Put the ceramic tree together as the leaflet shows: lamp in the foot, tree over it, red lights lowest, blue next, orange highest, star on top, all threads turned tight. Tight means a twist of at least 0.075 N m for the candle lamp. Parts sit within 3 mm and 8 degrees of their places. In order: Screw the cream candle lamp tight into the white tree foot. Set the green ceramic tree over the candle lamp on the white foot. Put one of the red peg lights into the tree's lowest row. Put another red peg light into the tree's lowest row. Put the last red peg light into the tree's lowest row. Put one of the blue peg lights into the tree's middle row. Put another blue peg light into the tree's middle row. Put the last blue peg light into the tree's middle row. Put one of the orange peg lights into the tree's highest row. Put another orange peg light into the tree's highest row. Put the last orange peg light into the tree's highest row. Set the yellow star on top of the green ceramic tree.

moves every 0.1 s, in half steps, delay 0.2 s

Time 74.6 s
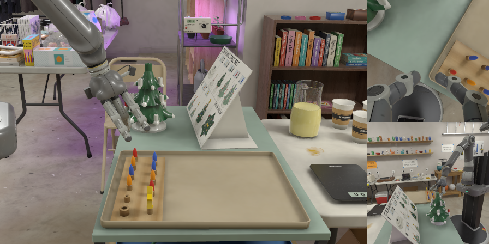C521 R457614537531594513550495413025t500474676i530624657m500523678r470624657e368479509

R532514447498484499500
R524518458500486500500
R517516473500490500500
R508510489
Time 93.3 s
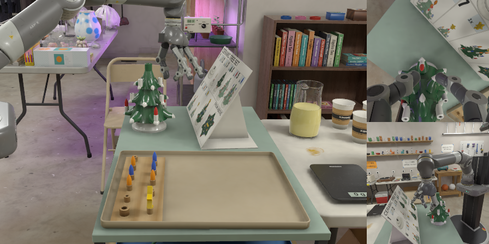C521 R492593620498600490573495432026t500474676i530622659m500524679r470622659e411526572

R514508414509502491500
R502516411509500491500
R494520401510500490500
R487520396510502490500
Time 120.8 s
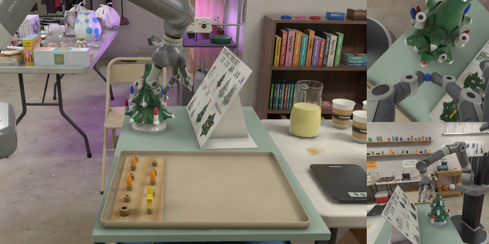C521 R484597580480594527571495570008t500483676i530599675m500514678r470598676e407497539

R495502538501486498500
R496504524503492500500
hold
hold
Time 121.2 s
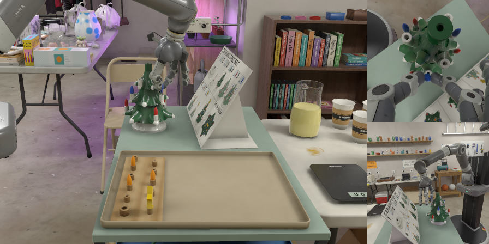C521 R484596590476594524560495580008t500483676i530599675m500514678r470598676e410502544

R501500498
hold
R500504500
R500508500
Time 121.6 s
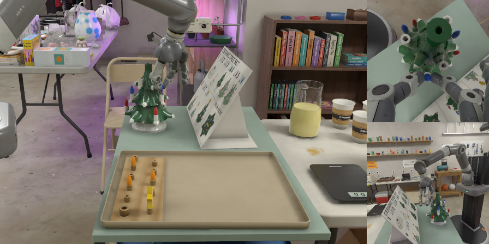C521 R484596591476594524559494580008t500483676i530599675m500514678r470598676e411502544

R500512500
R500512500
R500512500
R500512500
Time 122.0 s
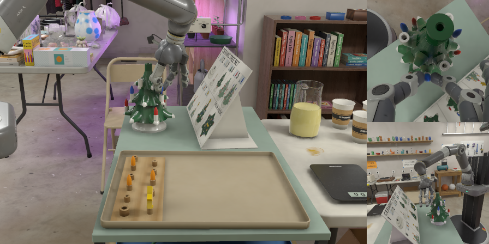C521 R484598591476594524559494580008t500483676i530599675m500514678r470598676e411503544

R500512500
R500512500
R500508500
R500504500
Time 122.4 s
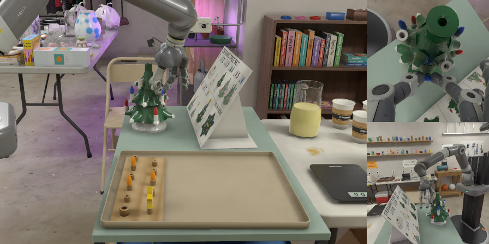C521 R484601591476594524559494580008t500483675i530599675m500514678r470598676e412503545

hold
hold
Rt500504499m500494498
R500498500t500499500m500499500
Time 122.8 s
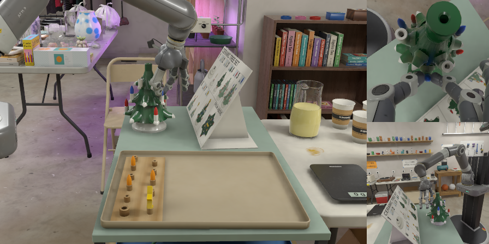C521 R484602591476594524559494580008t500483675i530599675m500514678r470598676e412503545

Rt500498500m500501500
Rt500497500m500503500
Rt500496500m500504500
R501496498t500493500i500507496m500508500r500508496
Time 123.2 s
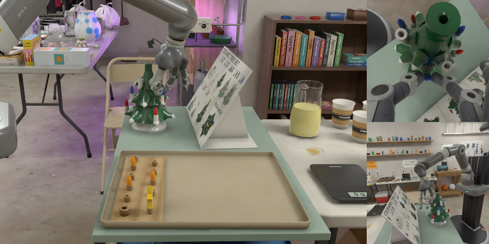C521 R484601591476594524559494580010t500481676i530599675m500515678r470598676e412503545

R507484493t500495500i500515491r500515491
R514468488t500496500i500520487r500515491
R517460475500506500500r500511492
R514462463500516500500i500512491r500510492
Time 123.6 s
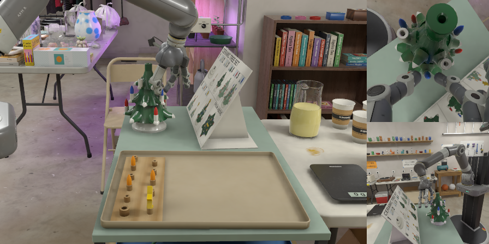C521 R485599590476594524559494580023t500476676i530608670m500523678r470607671e412503545

R504476452498524499500i500508494r500506495
R493496447498532499500r500508494
R486508446498536499500i500503497
R485512445497536500500
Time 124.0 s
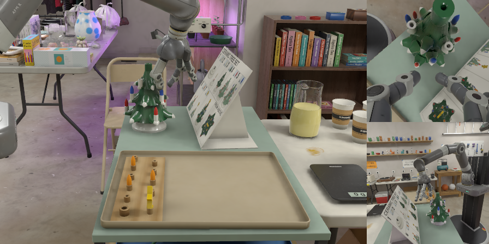C521 R487593581480594527570494571026t500474676i530623659m500524678r470615665e410500540

R485514445497536500500i500502498r500506495
R483516447498534499500i500504497e468478487
R482518449498534499500
R482518449497536500500i500502498r500502498
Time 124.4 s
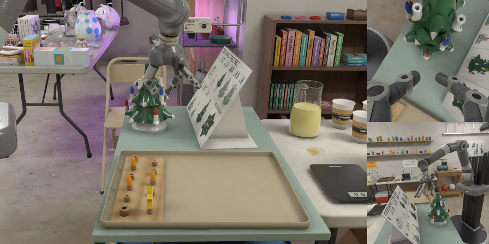C521 R484596569489595530587495548026t500474676i530622660m500524678r470622659e402493535

R482516449497536500500
R482516449498536499500
R482516449498536499500r500503497
R484516450497536500500r500503497
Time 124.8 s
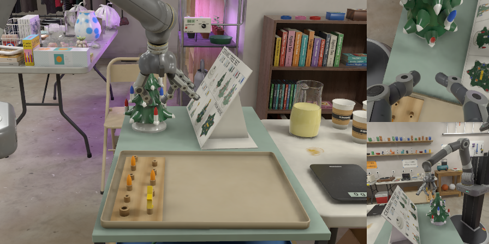C521 R481600558498595531597495522026t500474676i530625657m500524678r470623659e395489532

R484518450497534500500
R482518449497534500500
R483516447497536500500
R484516450497536500500
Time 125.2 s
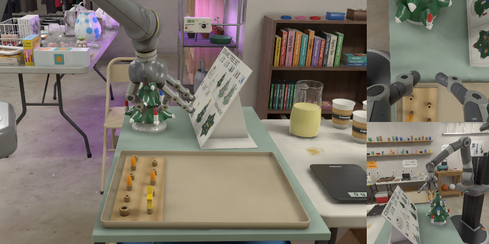C521 R477604546506595530600495495026t500474676i530625657m500524678r470622659e390486527

R484518450497536500500
R484518450497534500500
R484516450497534500500
R482516449497536500500
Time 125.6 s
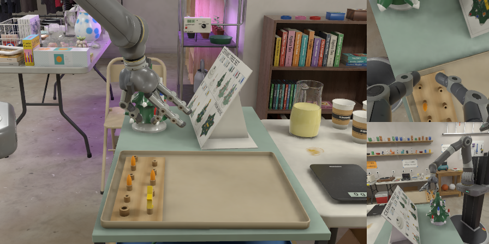C521 R474608534514596525594495467026t500474676i530625657m500524678r470622659e385483523

R484518450497536500500
R484518450499536502500
R484518452499534502500
R484518452497534500500
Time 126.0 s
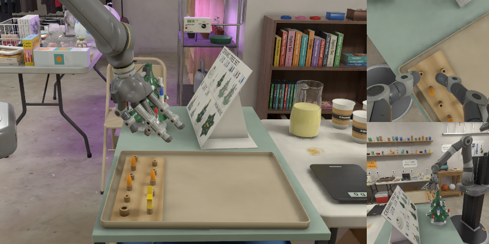C521 R470611523519596520582495442026t500474676i530625657m500524678r470622659e382482520

R485518458497530500500
R490518466499524502500
R493518475499518502500e509506516
R495518482497512500500e509506516
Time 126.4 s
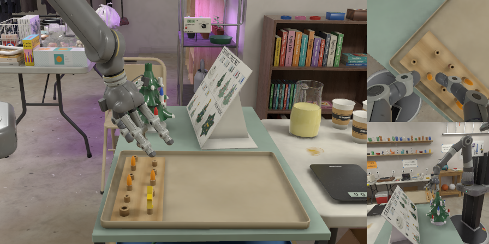C521 R467615514523596514567495426026t500474676i530625657m500524678r470622659e381481519

R497512490497506500500
hold
hold
hold
